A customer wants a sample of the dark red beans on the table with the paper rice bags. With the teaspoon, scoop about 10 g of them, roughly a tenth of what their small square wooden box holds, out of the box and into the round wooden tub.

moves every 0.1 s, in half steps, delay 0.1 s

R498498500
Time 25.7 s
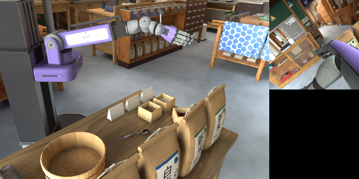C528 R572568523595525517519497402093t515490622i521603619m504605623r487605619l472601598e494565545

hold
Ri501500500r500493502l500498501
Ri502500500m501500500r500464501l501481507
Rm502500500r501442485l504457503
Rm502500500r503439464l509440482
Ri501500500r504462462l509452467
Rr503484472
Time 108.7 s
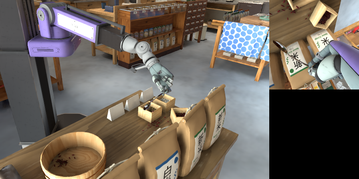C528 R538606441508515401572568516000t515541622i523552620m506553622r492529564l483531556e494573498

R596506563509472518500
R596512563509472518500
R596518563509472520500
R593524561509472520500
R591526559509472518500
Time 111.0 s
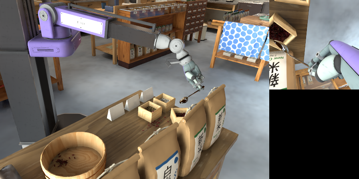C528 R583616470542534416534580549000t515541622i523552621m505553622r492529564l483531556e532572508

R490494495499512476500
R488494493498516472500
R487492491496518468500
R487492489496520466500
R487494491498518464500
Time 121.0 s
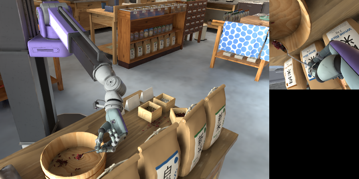C528 R480619370456507410562575475000t514541622i524552620m507553622r492529564l483531556e473587441

R479484517482514465500
R479484519482514465500t502518492i498494498
R479486521482514467500
R479488523480512467500
R479492527478510465500
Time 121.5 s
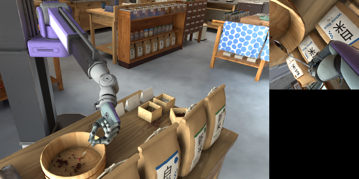C528 R475616374448509415576549458000t515541622i523553621m507553622r492529564l483531556e467588447

R480492529478508465500
R480494531476508467500
R478496531476508467500
R480496531476508467500
R482496529480508469500
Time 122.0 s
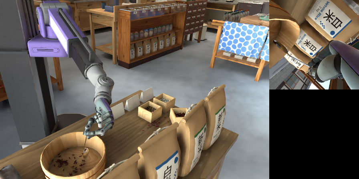C528 R470615380444509417582521447000t514541622i523553621m507553622r492529564l483531556e462594457

R485494525483506475500
R489496517487504483500
R493498510491504490500
R498498506496502494500
hold
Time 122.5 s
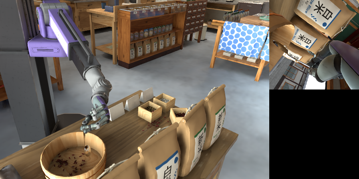C528 R466614386442509419581495442000t514541622i523553621m507553622r492529564l483531556e459598462

R500498502500500500500
hold
hold
Rt503518492
hold
R500500502
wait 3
R504490500502500504500
R510480497506500508500
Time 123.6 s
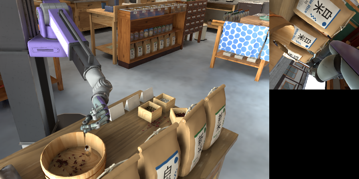C528 R466614387442509419581494441000t515541622i523553621m507553622r492529564l483531556e459599463

R520460493513500515500
R530448492517498523500
R551452511518490527500
R570468536516482527500
R583488560513476525500
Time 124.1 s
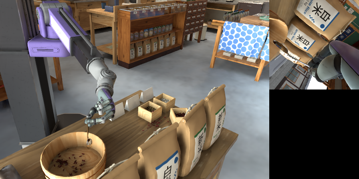C528 R472606386442509419582511443000t515541622i523553621m507553622r492529564l483531556e464588461

R590500571509472524500
R590510575509470522500
R592512577509468520500
R590510575509470520500
R590510575509470520500
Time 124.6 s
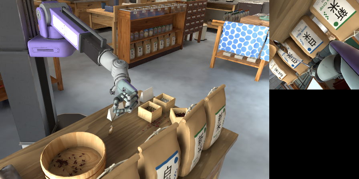C528 R494606402461507408588532465000t515541622i523553621m507553622r492529564l483531556e474583474

R590510573509470520500
R592510575509468520500
R590510575509468520500
R590508575509470520500
R590508575509470522500
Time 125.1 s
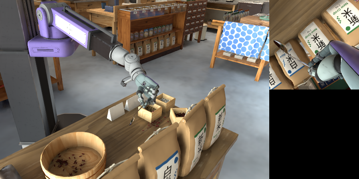C528 R517609420484509402587549490000t515541622i523553621m507553622r492529564l483531556e484581487

R590508573509470522500
R590510571509468520500
R592510573509468520500
R592508571509470520500
R592508571509470522500
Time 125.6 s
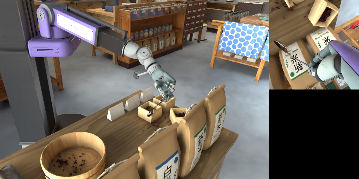C528 R541611438507515401576563515000t515541622i523553621m507553622r492529564l483531556e497578496

R590508571509470522500
R590510571509470520500
R592508571509470520500
R590508569509470520500
R586506565509470520500
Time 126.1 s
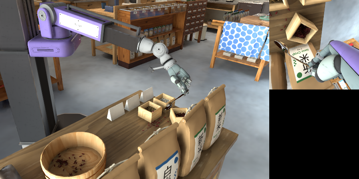C528 R564614456527524407558573536000t515541622i523553621m507553622r492529564l483531556e515575503

R577506560509474518500
R559504545507480514500
R536502528504486508500
R515500511
R504498504502498502500
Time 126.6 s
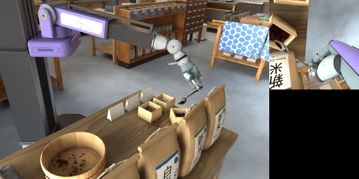C528 R581616469541533415539578549000t515541622i523553621m507553622r492529564l483531556e530572508

hold
hold
hold
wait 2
R498498498t503519491m498492497
hold
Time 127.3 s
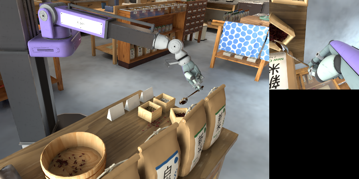C528 R582616470541535416538577550000t515541622i523553621m507553622r492529564l483531556e531572508

hold
Rm500494497
hold
hold
R496496498500502496500
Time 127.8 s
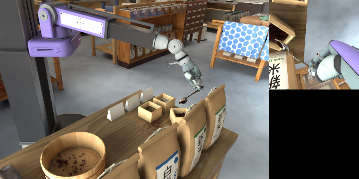C528 R582616470541535416538577550000t515541622i523553621m506553622r492529564l483531556e530572507

R494496496500504492500
R492494492499508484500
R489494489497512476500
R487492485496516470500
R487492485496518468500
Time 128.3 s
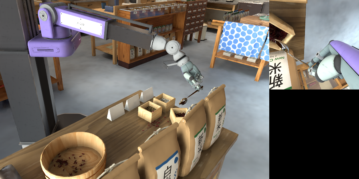C528 R581615468540530413548574548000t515541622i523553621m506553622r492529564l483531556e527574508

R487492485496518468500
R487492485494520466500
R487490485494520466500
R489492485494518466500
R487496485496518466500
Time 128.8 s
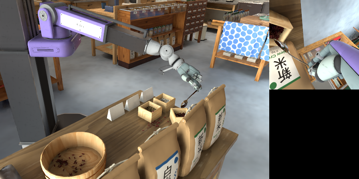C528 R578614464533519407571560537000t515541622i523553621m506553622r492529564l483531556e521580510

R487504487496516466500
R489520491499512474500t502518492m500492496
R492532494499506484500
R494540498501502490500
R494540498
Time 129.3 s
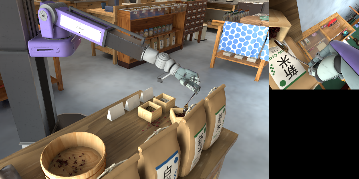C528 R575616461524509403588541526000t515541622i523553621m506553622r492529564l483531556e518590511

R494538498500500496500
R492532498500500498500
R494528498500500504500
R496526500499500510500
R500522500495500518500
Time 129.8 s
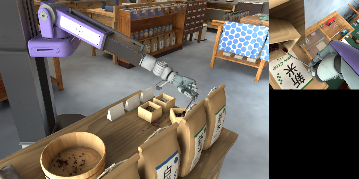C528 R574625461525509403589538526000t515541622i523553621m507553622r492529564l483531556e516599511

R504520502491500527500
R508520502492500532500
R510520503492500534500
R510522503492500536500
R510522503490500537500
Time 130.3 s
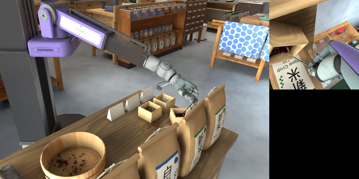C528 R575631461523508403578558523000t514541622i523553621m507553622r492529564l483531556e522600512

R510520503490500537500
R508520504490500537500m499491495
R508516506490496537500
R508514508490494535500
R507506510492490531500
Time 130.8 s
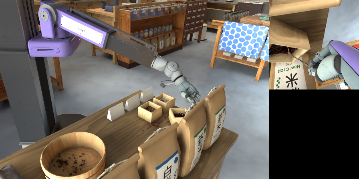C528 R578636462521506403556581517000t515541622i523553621m507553622r492529564l483531556e532601514

R507498512493488526500
R507492514493488524500
R509492516491486523500
R509492518489484525500
R507492520489482525500
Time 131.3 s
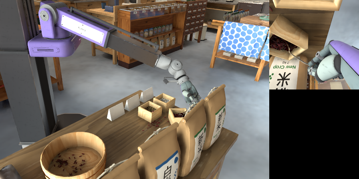C528 R580637465530505405534593516000t515541622i523553621m507553622r492529564l483531556e536600516

R505490520489484525500
R503488520487484523500
R503484518487482523500
R501482520485482523500
R497480518485482525500
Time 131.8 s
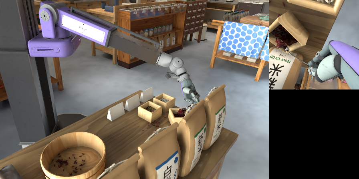C528 R583635470543503410512599509000t515541622i523553621m507553622r492529564l483531556e538598521

R493480518483482525500
R489478517481482525500
R489476515479482525500
R487478513479484525500
R486482509479488523500
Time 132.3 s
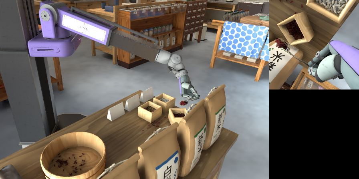C528 R582631474554501416493600497000t515541622i523553621m507553622r492529564l483531556e536595525

R490488507485492517500
R494490502491496511500
R496494502496498504500
hold
R498498500
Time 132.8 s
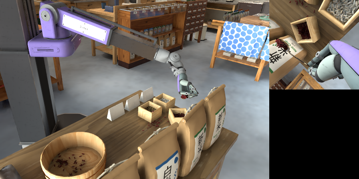C528 R580627476561500421479596483000t515541622i523553621m507553622r492529564l483531556e535595528

hold
hold
hold
R494498494
R487498487498502500500
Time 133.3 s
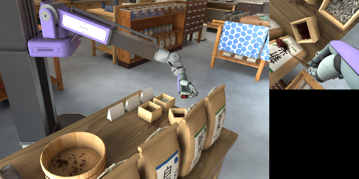C528 R580627476561500421479596483000t515541622i523553621m507553622r492529564l483531556e534595528

R473496473500506500500
R462496462500510500500
R449496449500514500500
R441496439500516500500
R436494433500518498500
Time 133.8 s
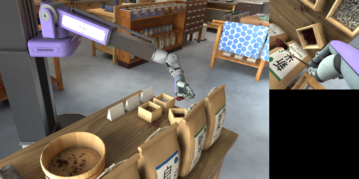C528 R573627469557499418478596484000t515541622i523553621m507553622r492529564l483531556e531594523

R434494431500518498500
R436496435500518500500
R436496435500518500500
R434494433500518500500
R436494433500518500500
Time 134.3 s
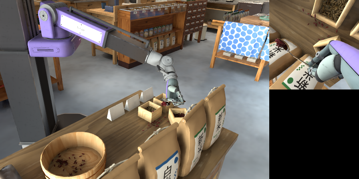C528 R557626453544499410476596488000t515541622i523553621m507553622r492529564l483531556e522594511

R434494431500518500500
R436496431500518498500
R436494433500518498500
R436494435500518500500
R434494433500518500500
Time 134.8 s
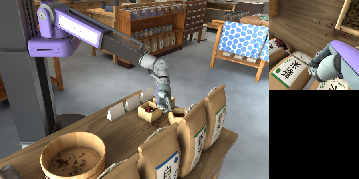C528 R542625436531499405476597491000t515541622i523553621m507553622r492529564l483531556e515593498

R436496433500518500500
R436496433500518498500
R436494433500518500500
R436494433500516500500
R436494433500516500500
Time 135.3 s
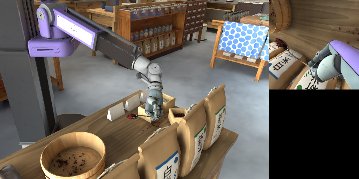C528 R526625419517499401475597495000t515541622i523553621m507553622r492529564l483531556e508592484

R436494433500518498500
R436494433500518500500
R438494435500518500500
R436496433498518500500
R436496433498518498500
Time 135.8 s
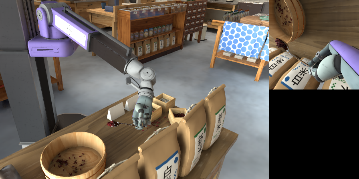C528 R510624403502500400475597499000t515541622i523553621m507553622r492529564l483531556e501591469

R436496433500518500500
R438494435500516500500
R436494433500516500500
R436494431500518496500
R440496437500518492500
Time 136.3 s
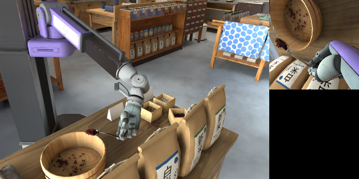C528 R494623386488499401475597502000t515541622i523553621m507553622r492529564l483531556e494591453

R455496452497516480500
R472496471494512470500
R489496487494510462500
R494496494494508460500
R496496498494508460500
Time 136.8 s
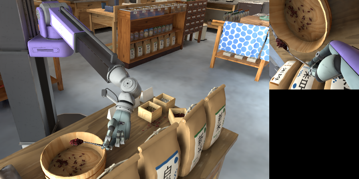C528 R484623376476500403494600502000t515541622i523553621m507553622r492529564l483531556e486589442

R496496498492508460500
R492494498492510462500
R490494501490512462500
R488492503490512462500
R488492503490512462500
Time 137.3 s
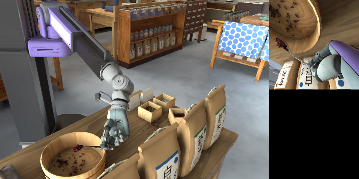C528 R483622375469503405523597495000t515541622i523553621m507553622r492529564l483531556e480587443

R488490503490512462500
R486490505488512465500
R484490507486512465500
R483488511486514465500
R483486515484514465500
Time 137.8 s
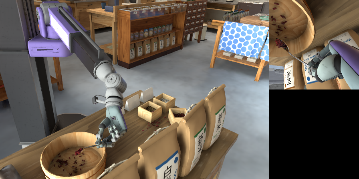C528 R479620376460506409553582481000t515541622i523553621m507553622r492529564l483531556e473586445

R481484517484514467500
R481484517482514467500
R481484517482514465500
R479486519482512465500
R479486521482512465500
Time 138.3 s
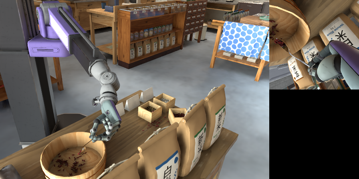C528 R474617379451507413571560464000t515541622i523553621m507553622r492529564l483531556e467587452

R477488525480512467500
R479490527480512467500
R480494529478510467500
R480496531476508467500
R480496531476508467500
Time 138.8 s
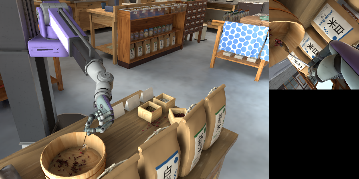C528 R469615385445509417581531450000t515541622i523553621m507553622r492529564l483531556e461591460

R480496531478508467500
R483494527480506471500
R485496525483506475500
R489496517487504483500
R493498510491502488500
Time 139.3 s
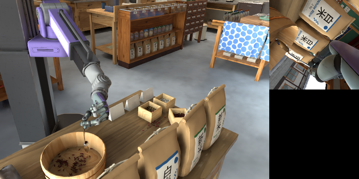C528 R465614392442509419582501442000t515541622i523553621m507553622r492529564l483531556e457597468

hold
hold
hold
hold
hold
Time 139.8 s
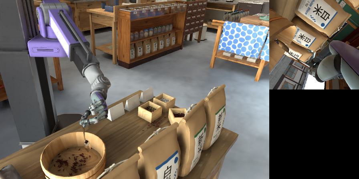C528 R464614393442509419581494442000t515541622i523553621m507553622r492529564l483531556e456598469

hold
R500498502
hold
R500498504
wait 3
R504492498502502504500
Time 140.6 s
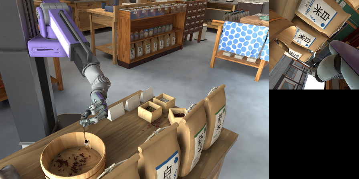C528 R464614394442509419581495442000t515541622i523553621m507553622r492529564l483531556e456598470

R508482496506502508500
R518462491513500515500
R521448489517498521500
R522450491519492527500
R514464495518482527500
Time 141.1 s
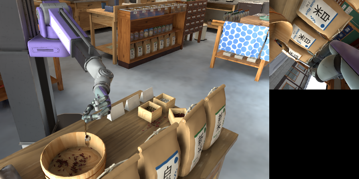C528 R467607392441509420581509442000t515541622i523553621m507553622r492529564l483531556e459590468

R504478500515474525500
R498486502513470523500
R496492504513468523500
R494494504513468521500
R492494504513468521500
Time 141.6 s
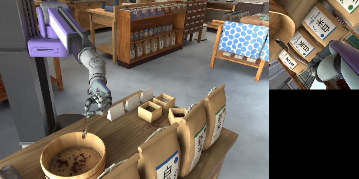C528 R469603392458509410587533463000t515541622i523553621m507553622r492529564l483531556e454580467

R494494504511468521500
R494494502511468521500
R494494502511468521500
R494494502513468521500
R496496502513468521500
